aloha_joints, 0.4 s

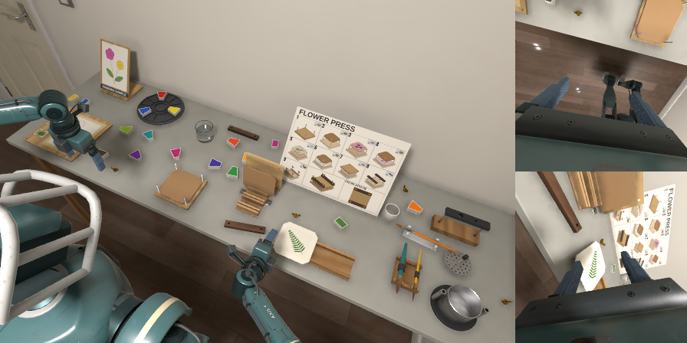R joints 47 82 -77 135 -3 -53 1, 457 -304 109, 89 0 -46, 46 -1 89, 70. L joints -22 126 37 114 125 -85 42, 372 284 290, 0 0 -100, 0 -100 0, 110. Torso joints 411. Base. Camera 11 -424 1046, 58 23 -78, 43 -90 4
[-0.379, 2.208, 0.654, 1.997, 2.179, -1.488, 0.727, 1.00, 0.820, 1.424, -1.342, 2.362, -0.061, -0.933, 0.009, 0.64, 0.411, 0.000, 0.000, 0.000]

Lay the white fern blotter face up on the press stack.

[-0.379, 2.208, 0.654, 1.997, 2.179, -1.488, 0.727, 1.00, 0.740, 1.499, -1.369, 2.252, -0.223, -0.762, 0.154, 0.64, 0.411, 0.000, 0.000, 0.000]
